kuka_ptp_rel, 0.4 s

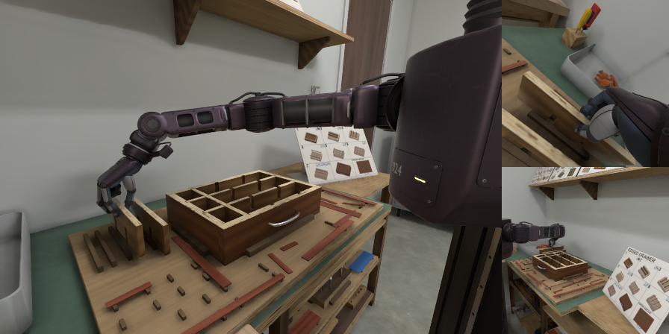R joints 86 24 -95 51 109 -50 -31, 661 -90 101, 0 0 -100, 64 77 0, 7, tips 13 29 105, 20 48 106, 5 49 105, -8 33 51, -17 33 46. Torso joints 602. Base. Camera 318 347 322, 11 -96 -25, -99 -11 0

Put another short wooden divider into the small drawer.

PTP_REL {A1 6.13, A2 0.29, A3 -0.38, A4 0.74, A5 1.72, A6 -4.82, A7 2.16}
GRIP(0.0)
SET_thumb({thumb_x 0.6, thumb_y 1.0, thumb_z -1.1})
SET_ring({ring_x 0.3, ring_y 0.7, ring_z -3.0})
SET_little({little_x -0.9, little_y 1.1, little_z -3.1})
